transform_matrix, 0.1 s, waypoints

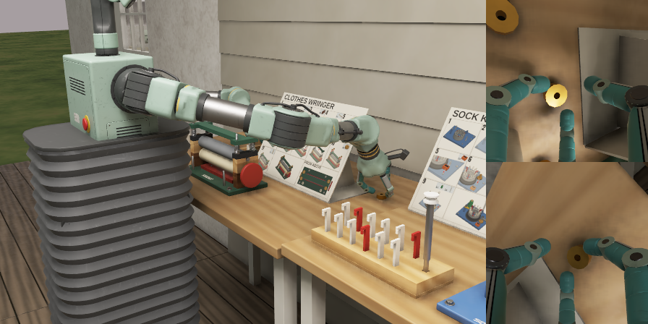R 690 -402 35, 53 14 -84, -81 -22 -55, 43, tips 0 -29 146, 25 15 146, -26 15 146. L 642 119 37, 27 -47 -84, 42 -73 54, 44, tips 0 30 147, 26 -15 146, -26 -15 147. Base. Camera -435 -1464 566, 50 82 -28, 85 -53 -3
right matrix: 0.263 -0.808 0.527 0.690 -0.965 -0.221 0.143 -0.402 0.000 -0.546 -0.838 0.035; gripper: 0.043; thumb: 0.000 -0.029 0.146; index: 0.025 0.015 0.146; middle: -0.026 0.015 0.146
left matrix: 0.869 0.416 0.267 0.642 0.495 -0.730 -0.472 0.119 -0.002 0.542 -0.840 0.037; gripper: 0.044; thumb: 0.000 0.030 0.147; index: 0.026 -0.015 0.146; middle: -0.026 -0.015 0.147
base: 0.000 0.000 0.000

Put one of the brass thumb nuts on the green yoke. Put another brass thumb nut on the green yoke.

right matrix: 0.262 -0.811 0.523 0.692 -0.965 -0.221 0.141 -0.403 0.001 -0.542 -0.840 0.021; index: 0.025 0.014 0.146
left matrix: 0.864 0.423 0.273 0.644 0.503 -0.726 -0.469 0.117 -0.001 0.543 -0.840 0.022; gripper: 0.045; middle: -0.026 -0.015 0.146
base: 0.000 -0.001 0.001
